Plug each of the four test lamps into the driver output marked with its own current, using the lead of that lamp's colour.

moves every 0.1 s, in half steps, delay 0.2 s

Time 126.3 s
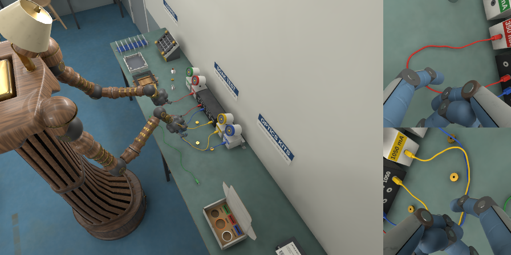C553 R482887528553585503415553498000t500519649i520500679m500476609r480500679e381854447 L441887603524586544537450578000t500481651i520500679m500524609r480500678e323847592

R508506430496538501500t500505495 L475506467499460504500t500494492
R508508428496538499500 L475508467499462504500
R508508430496534499500t500505496 L475508467501464504500t500495494
R506508436497532497500t500505496 L474506471503466503500
R505506448497528495500t500504497 L481504477504472501500
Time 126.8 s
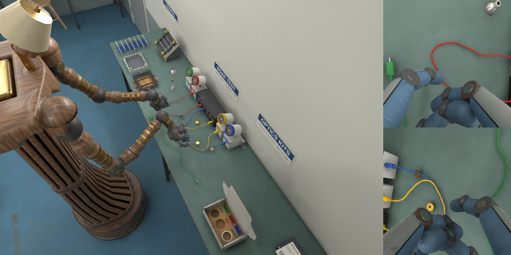C553 R484889509551585485418553523000t500519650i520500679m500476609r480500679e378855446 L435889596507587548511452587000t500481649i520500679m500524608r480500678e330848585

R504504460497522497500t500505495 L486504482502478500500t500495496
R502502468499516498500t500506492 L487502486501482502500
R503500472499514498500 L489502487501486502500t500496496
R501502473499514498500 L495498486502486499500t500496496e513506466
R501502473499512498500t500505494 L493500488502486499500e503518431
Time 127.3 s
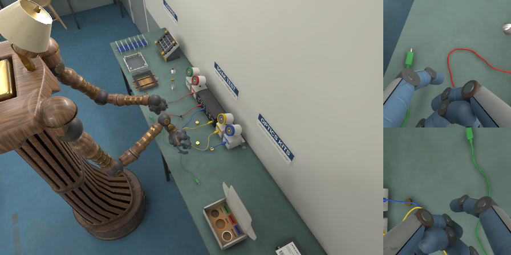C553 R486890498549583474426556538000t500519649i520500679m500476609r480500679e377855446 L431890591495586550493449586000t500481651i520500679m500524608r480500678e334848581

R501502473499512498500 L487504484502488500500t500494493e501520424
R501502473499512496500t500505495 L485504486504488501500t500494492e500514434
R503504474499512498500 L488504489504488501500e504508443
R503504474499512498500t500505496 L488506489502488500500e505506450
R503504474499512498500t500504496 L488506489502488499500e503504455
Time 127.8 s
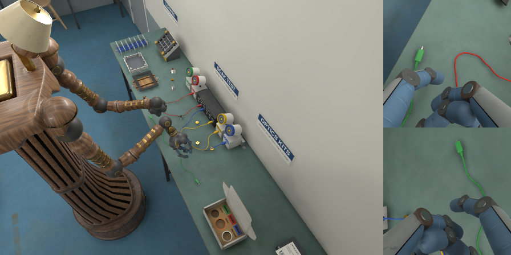C553 R486891489547581466433558546000t500519650i520500679m500476609r480500679e376855445 L428891587488585551482448583000t500481649i520500679m500524608r480500678e335852563

R501506473499512498500t500504496 L488506489502488499500t500495495e504502462
R503504472499512498500t500505495 L486506488502488500500t500495496e505500464
R504506470500512498500t500506492 L485508488502488500500e505502464
R502506468500512500500 L486508488500488500500t500496496e505500466
R502508468500512500500 L487508486500486500500t500496496e506498467
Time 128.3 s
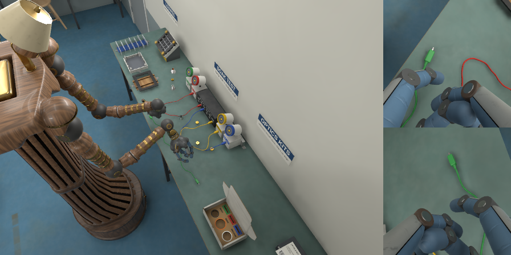C553 R487893482545580461439559553000t500519651i520500679m500476609r480500679e376855445 L425893584483585550473447580000t500481651i520500679m500524608r480500678e335853552

R503508466500512500500 L485508486500486500500e505498466
R504510462498514500500 L485510486500486500500t500495493e504498468
R504510460498514500500t500505495 L485512486500486498500t500494492e504498468
R505512458500514500500 L484514483500484500500e505498466
R505514456500516500500t500505496 L480514481500482500500t500495494e507496465
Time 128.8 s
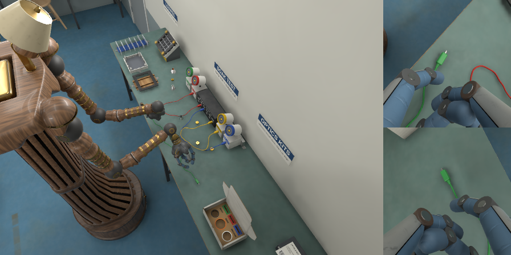C553 R489897471539580455447560560000t500519650i520500679m500476609r480500679e376855444 L421897580476585546461448576000t500481649i520500679m500524609r480500678e335853543

R505512458498516500500t500504496 L482512481500484500500e506494467
R503508464499514498500t500504496 L485510486500486500500t500495495e507494473
R500506475500510498500t500505495 L490506491500490500500e507496481
R499502489500504500500t500506493 Lt500495496
Rt500506492 L496500501t500496496
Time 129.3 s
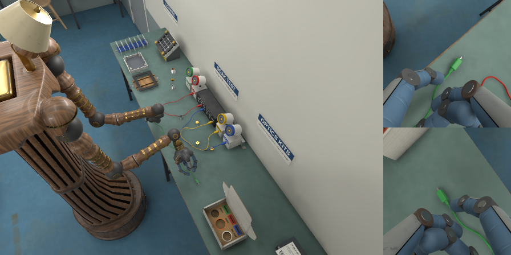C553 R490900461534580451455560566000t500519651i520500679m500476609r480500679e377855443 L417900576471585543452448570000t500481650i520500679m500524608r480500678e335852536

Lt500496496
Lt500495495
Lt500494493
Rt500505495 Lt500494492
R497498503t500505496 L497500503
R497498505 Lt500495494
Rt500504496
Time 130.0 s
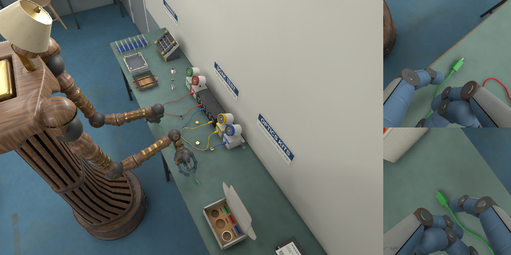C553 R490900461534580450455560566000t500519649i520500679m500476609r480500679e377855443 L417900576470585543452448570000t500481649i520500679m500524608r480500678e335852536

Rt500504496
Rt500505495 Lt500495496
Rt500506493
R502502499t500506492 L494504507502500500500t500496496
R508512494 L492512516503502503500t500496496
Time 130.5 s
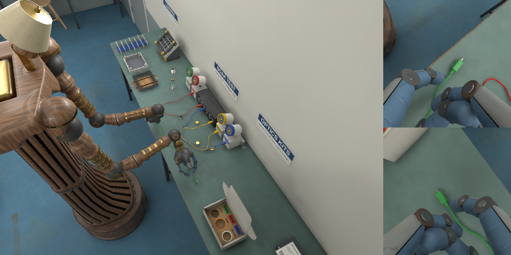C553 R490900462534580450455560566000t500519651i520500679m500476609r480500679e377855443 L417900576470585543452448570000t500481651i520500679m500524608r480500678e335852536

R518524488500502500500 L491526529507502504500
R526536486500504500500 L489538536509502504500t500495493
R526538486t500505495 L489542534509502506500t500494492
R519536488500502500500 L491538527505502503500
R508530494t500504496 L494530515504502501500
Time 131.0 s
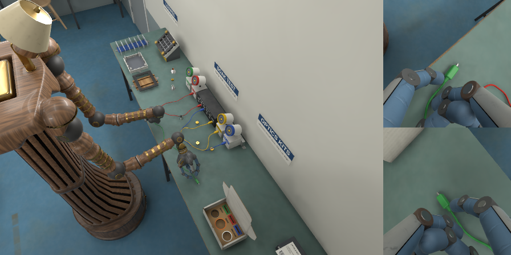C553 R496909458532580449456560567000t500519650i520500679m500476609r480500679e382854442 L415909584467580549456441567000t500481649i520500679m500524609r480500678e334852537

R502520499t500504496 L494522507
R498512501t500505497 L498514501t500495495
R498506501t500505496 L498508500
R498502501t500506492 Lt500495496
Rt500505492 Lr500500501
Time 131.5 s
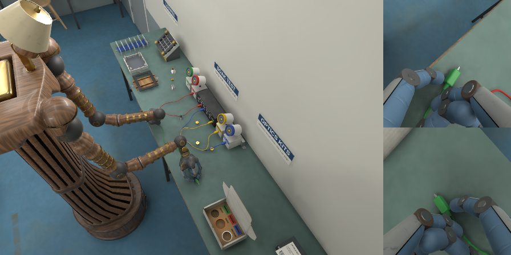C553 R497913458532580449456560567000t500519652i520500679m500477609r480500679e384854442 L414914586467580551457440567000t500481650i520501679m500524608r480500678e334853538

Ri500501499r501501500 Lt500496496i500498500
Rt500505494i500502499r501502500 Lt500495495i500497500r499499502
Ri500503499r501503500 Lt500495492i492497499r508498499
Rt500505495i500503500r500504500 Li483499491r517499491
Ri501503502r499504501 Li485499491r516498491
Rt500505496i501502502r498505501 Li490500492r511499492
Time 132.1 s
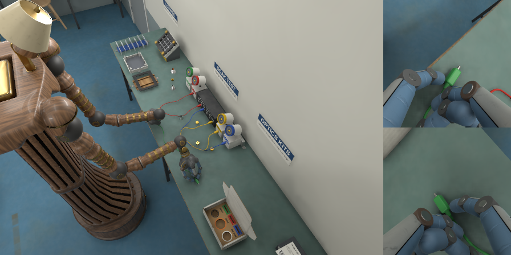C553 R497913458533580449457560567000t500519649i519501678m500476609r481500679e384854442 L414914586467580551457440567000t500481648i511499675m500524608r490500676e334853538

Ri501501503 L498500501t500495495
Rt500504497i503500503r498504501
Rt500505495i504499502 Lt500495496
hold
Rt500506492i502500499r500499500 Lt500495496
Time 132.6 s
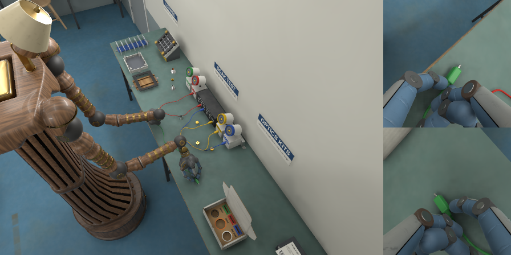C553 R497913458533580449457560567000t500519651i520499680m500476609r481501679e384854442 L414914586467580550457440567000t500481650i512499675m500525608r490499675e334853538

Ri502501498r499498500 Lt500496496
Rt500505493i502501498r498497500
Ri501502498r497498500
Ri501502500r496500501
Rt500505496i500502502r507502500
Ri492500500r516503491
Rt500505496i484500491
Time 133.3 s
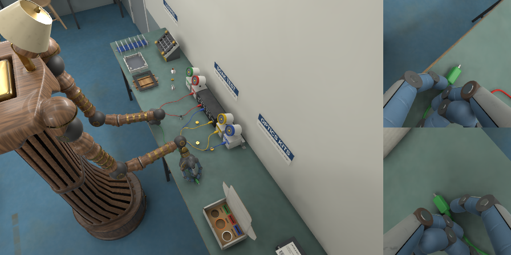C553 R497914458532580449456560567000t500519650i520500677m500476608r480498679e383854442 L414914586467580550457440567000t500481650i512499675m500524609r490499675e334853538

Rt500504496i485500490
Rt500505495i489500492r505501496
Rt500505492i492499495r507501495
Ri494500497r508501495
hold
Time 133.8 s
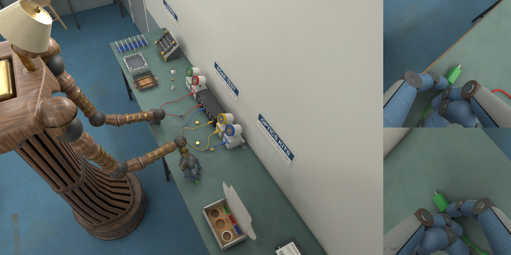C553 R497914458532580449456560567000t500519650i512500674m500476609r490501673e383854442 L414914586467580550457440567000t500481651i512499675m500525608r490499675e334853538

Rt500505494
hold
hold
R498492501 L498494500
R497484503 L498486500
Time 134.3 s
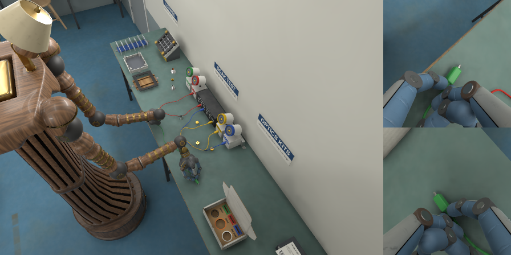C553 R497914458532580449456560567000t500519649i513501675m500476609r491501673e383854442 L414914586467580550457440567000t500481650i512499675m500524609r490499675e334853538

R494472509500498500500 L500472500500504500500
R492458515500494500500 L503458503498508500500
R491442527500488500500 L509444513498514500500
R490430539500482500500 L513432522498520500500
R487424550500478500500 L517424529498528500500
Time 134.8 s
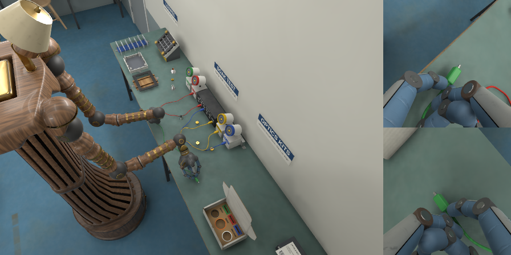C553 R497905461535580451453560565000t500519648i513501675m500476609r491501672e382854442 L416905587471580552461440570000t500481651i512499674m500524608r490499675e333853539

R488420557500474500500 L520420536500534498500
R487418561500472500500 L523420539500536498500
R487420561500472500500 L523422541502538500500e504500501
R488430565500474500500e522494502 L522428545502538500500
R488442571500474500500 L521440549502536500500
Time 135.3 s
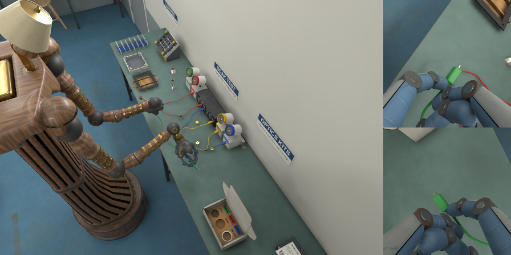C553 R494885476545580461440559553000t500519648i513501675m500476609r491501672e381854444 L422886595487581557481442579000t500482651i512499674m500524609r490499675e332854541

R490456578500474500500 L519456556500536500500
R490466586500474502500 L519468563498536500500
R489474590500472502500 L518476568498536500500
R489478590502472500500 L515480570499538498500
R489480590502474500500 L515480570500538498500
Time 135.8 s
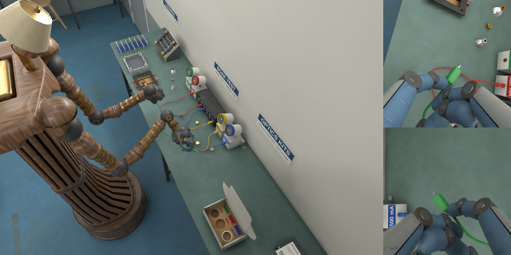C553 R492872500553581474427559534000t500519649i513501675m500476609r491501672e388852446 L430872612508582556513443581000t500481651i512499674m500524609r490499675e332854544

R489480592502474500500 L515480570501538496500
R489482592500474498500 L515482570503538497500
R491484591500474498500 L516484568503536497500
R494490589502474499500 L519490565503534497500
R495498583502476499500 L520498559503532497500
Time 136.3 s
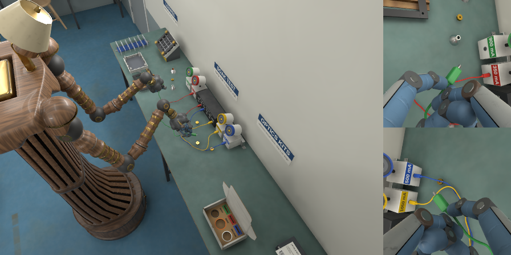C553 R490867524558580486421559517000t500519648i513501675m500476609r491501672e397848452 L435868630526582551538442572000t500481651i512499674m500525608r490499675e333853549

R497504567500482498500 L519506546503526497500
R499506551502486500500 L516508533503518497500
R500508539502488500500 L515508522500514498500
R500506533502490499500 L512508518500512498500e501498527
R501508527502492500500 L511506515500510498500e490500541
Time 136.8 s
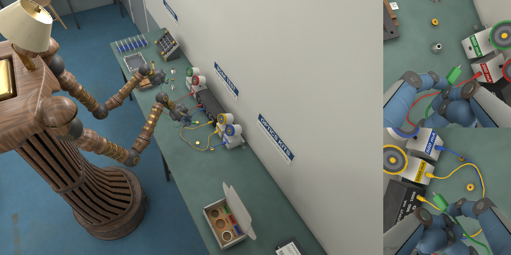C553 R490868545560580498420560502000t500519649i513501675m500475608r491501672e403844458 L442868644539581544554441560000t500481650i512499674m500524609r490499675e337852554

R500506525500494500500 L504508516500508500500e487500542
R500506525500494500500 L505508514500508500500e488500538
R500508523502494500500 L507508512500508498500e488500538
R501508521502494500500 L508508510499510498500e488498538
R501508519500492498500 L508510510499510498500e488496538
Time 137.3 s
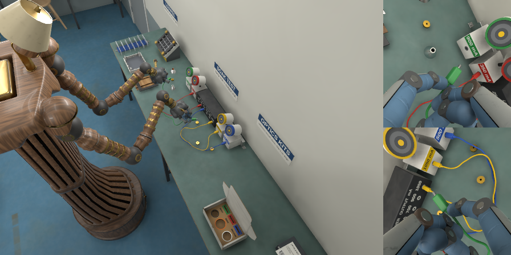C553 R490871553560580501420560497000t500519648i513501675m500476609r491501672e405843460 L445871648543580541559440555000t500481651i512499674m500524608r490499675e334852564

R501510521500492498500 L507510512500508498500e488496540
R501512521502494500500 L507512512500508500500e487494542
R503516521502492500500 L509516513500510500500e487494542
R505518520500490500500 L512518511500510498500e485492544
R506524518500490500500 L510522511500510498500e484492546
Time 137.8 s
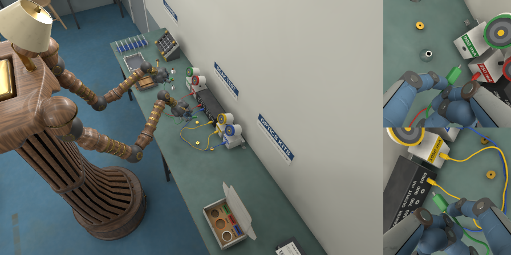C553 R491874558560580505420560493000t500519649i513501675m500475608r491501672e407841462 L447874651546580538562440550000t500482651i512499674m500524609r490499675e329851574

R506528518502490500500 L511526513500512498500e483488549
R506536518502490500500 L514534512498514500500e482486553
R513548520500486498500 L517546513498516500500e482482563
R522564520500480498500 L525564515500518500500e483474576
R532570521502478500500 L532570519500518498500e492466580
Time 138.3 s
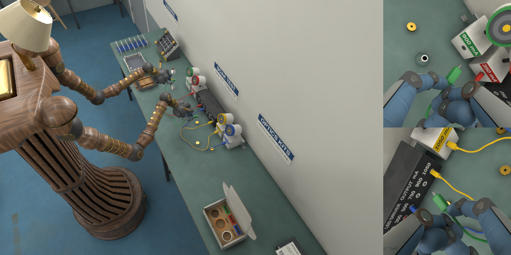C553 R493883565559580511421560485000t500519648i513501675m500476609r491501672e408840463 L451883655550580533567440543000t500481651i512499674m500524609r490499675e324848588

R540566521502478500500 L538566520499516498500e509458579
R543554519502480500500 L543554519499512498500e524452576
R543542517502482500500 L545540520500508498500e534448570
R537528516502486499500 L540526514e539452559
R528518511502492499500 L533516508500500498500e538458545
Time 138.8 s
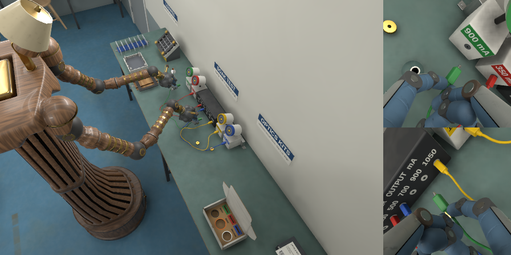C553 R503901572556580521425560470000t500519649i513501675m500476608r491501672e414836466 L461901661554580526572440534000t500482651i512499674m500524609r490499675e326837608

R521510507502496500500 L524506504500498498500e533468531
R511504505 L516500502e526476521
R504500501500498500500 L508498500e519484513
L501498496498500500500
hold
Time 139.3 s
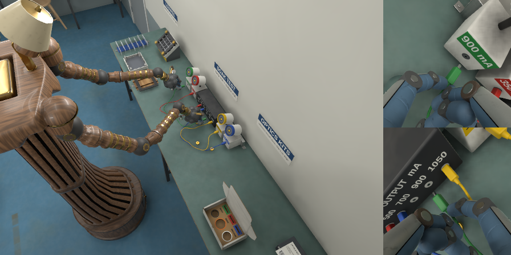C553 R510905575554580525427560467000t500519648i513501675m500476609r491501672e417833469 L468906664554580526572440534000t500481650i512499674m500524609r490499675e331831615

R499498498
hold
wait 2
R499498496 L501496496
R500498494
L499496496
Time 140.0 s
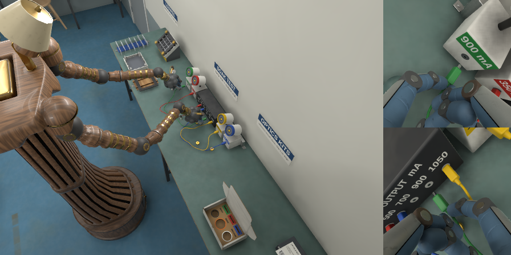C553 R510905575554580525427560466000t500519649i513501675m500475608r491501672e417832469 L468906664554580526572440535000t500482651i512499674m500524609r490499675e331830615

L499496496
hold
R500498500 L500496498
R505498503500502500500 L506496501
R511496507501504502500 L511496505501498502500e527476517
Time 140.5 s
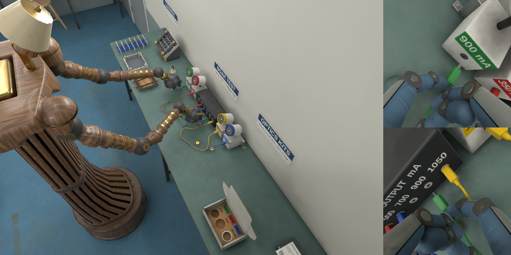C553 R510905575554580525427560466000t500519648i513501675m500476609r491501672e417832469 L469906663554580526572440535000t500481650i512499674m500524609r490499675e331830615

R513496507501504502500 L515498506e531470522
R515494506500504500500 L513498507e530472518
R512498503 L509496504
R510496502 L508494502
R508496502 L508498500
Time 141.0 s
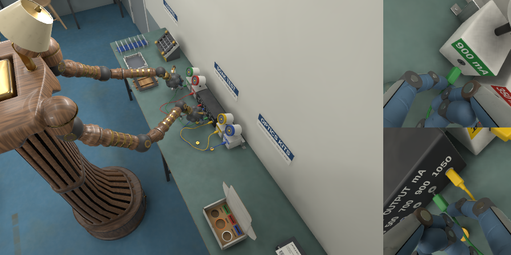C553 R514905577554581523426559469000t500519649i513501675m500476608r491501672e420828474 L473905666553580527572440535000t500481651i512499674m500525608r490499675e336825619

R508496500500498500500 L508498502
R510498501500494500500 L510498502
R510498502500494500500 L510496502500502500500
R506498500500496500500t500505494 L508496502
Lt500495493
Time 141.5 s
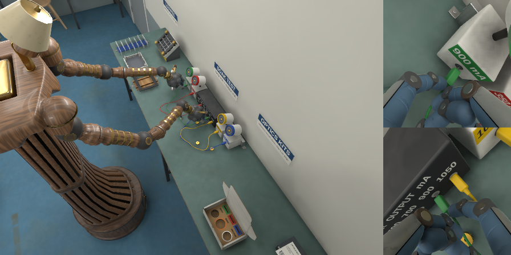C553 R516905578554581524426559467000t500519648i513503675m500476609r491502672e422826475 L474906667553581526573441535000t500481651i511497674m500524609r490497675e339823620

Ri493496496
Rt500505495 Lt500495494
hold
R504498499t500505496 L506496501t500495496
R508498502 L512496503
R512496503 L515496506
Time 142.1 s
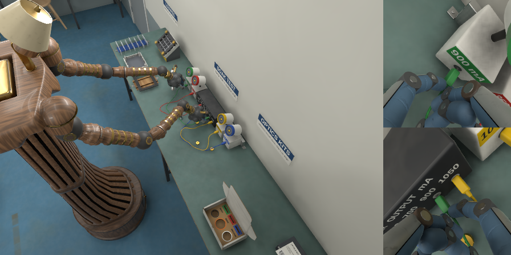C553 R516905578553581525427559466000t500519649i513504674m500476608r491503672e422826475 L475906667553581526573441535000t500481650i511496674m500525608r490495675e340823620

R514496503 L519496507
R516498504 L521496507
R514500503t500505496 L517498506t500495493
R512498503t500505493 L517498506t500495493
R512498503 L519500507
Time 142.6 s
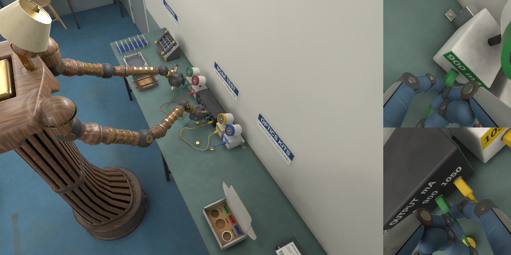C553 R518905579553581524426559466000t500519650i513506674m500476609r491504672e423824478 L477905668553581526573441535000t500481650i512492674m500524609r490491674e344821620

R512498503
Rr507496496
Lt500495495
hold
hold
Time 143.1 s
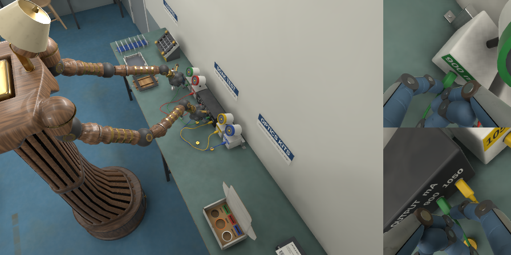C553 R518905579553581524426558466000t500519649i513507674m500475608r491506672e423823479 L477905668553581525573442535000t500481649i512490673m500525608r490489673e345820620

R506500500 L508504500
R500502498 L502504499
R497502497502498499500 L495504495
R493502496 L492504492
R493500494 L492502492t500495494
R493500494t500505494 L492500492i491503495r508503495
Li490501494r508501495
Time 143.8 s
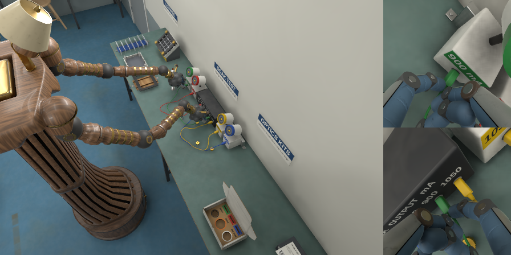C553 R517905579553581526427559466000t500519648i513503674m500476609r491502673e422826476 L476906667553581526573441534000t500481649i512497674m500524609r491497674e341823620

Ri493499496 Li490499494r508499495
Rt500505495r507502496 Lt500495495
Lt500495496i490498494
Rt500505496r507501496
hold
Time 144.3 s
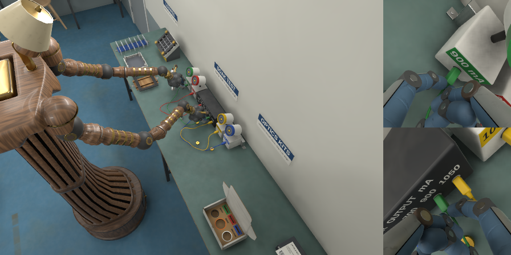C553 R517906578553581526427559466000t500519650i513502675m500476608r491501673e422827475 L475906667554580526573441534000t500481651i512499674m500524608r491498674e340823620

R497498497
R495498497
hold
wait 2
Lt500495493i508500500r492500500
Lt500495494
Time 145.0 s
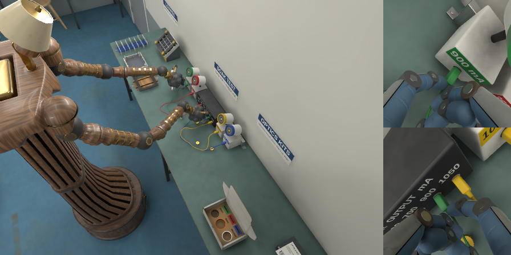C553 R516906578553581526427559466000t500519649i513501675m500476609r491501673e421827475 L475906667554580526573441534000t500481650i512498674m500524609r491498674e339823620

hold
Lt500495496i508501503r490501504
Li503501503r495502504
Lt500495496i499501502r498502503
Lt500496496i497501501r501501502
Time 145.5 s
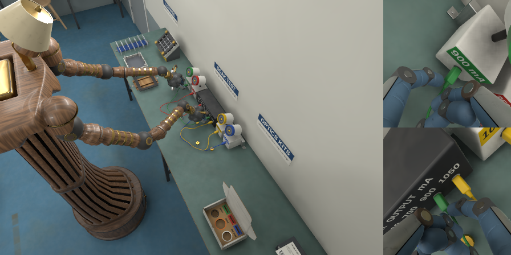C553 R516906578553581526427559466000t500519650i513501675m500476608r492501673e421827475 L475906667553580526573441534000t500481651i522499676m500524608r479499677e339823620

Lt500495495i498501502
Lt500495492r501500501
Lt500494492
hold
Lt500495494
Rt500505493i508500500r492500500
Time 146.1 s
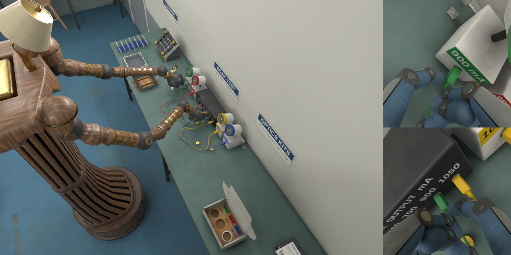C553 R516906578553581526427559466000t500519649i513501675m500476609r492501673e421827475 L475906667553580526573441534000t500481649i520500679m500524609r480500679e339823620

Rt500505494 Lt500495495
Ri508500500r492500500
Ri507500502r489499505 Lt500495496
Rt500505496i502500503r495499505 Lt500496496
Ri498499502r499499503 Lt500496496
Rt500505496i496499501r501499502 Lt500495495
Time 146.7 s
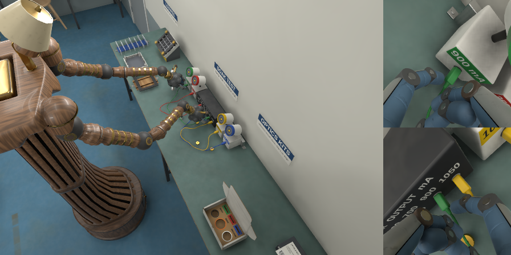C553 R516906579553581526427559466000t500519649i522501675m500476608r481501674e421827475 L475906667553580526573441534000t500481651i520500679m500524608r480500679e339823620

Rt500504496i498500502r500500502 Lt500494492
hold
Rt500505492
Rr500500501 Lt500495494
Rt500505493
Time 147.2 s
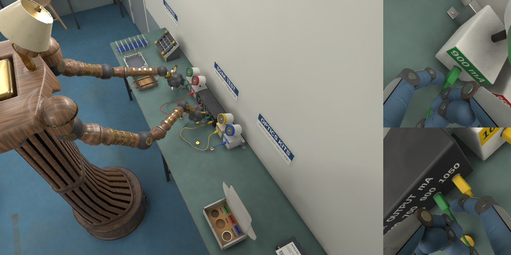C553 R516906578553581526427559466000t500519648i520500679m500476609r480500679e421827475 L475906667553580526573441534000t500481649i520500679m500524608r480500679e339823620

Lt500495495
Rt500505495 Lt500495496
hold
R497494495t500505496 L497494497t500496496
R495486495 L495488495t500496496
R487476493t500505496 L488474491
R478462488t500504496 L476460488t500494492
R464450480t500504497 L463448482e458502518
R447442472t500505496 L447442472e442498526
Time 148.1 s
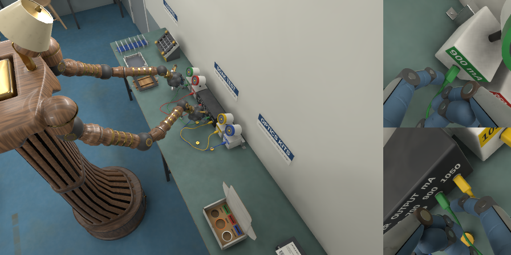C553 R515902578553581526427559466000t500519651i520500679m500476608r480500679e420829471 L473902666554580526573441534000t500482651i520500679m500524609r480500679e335825621

R433440464t500506492 L432440466t500495494e428508517
R421440461t500506492 L420440459
R419444461t500505492 L420444459t500495495
R427452463 L427450463t500495496e433496514
R443464471498500501500 L444464469e449484522
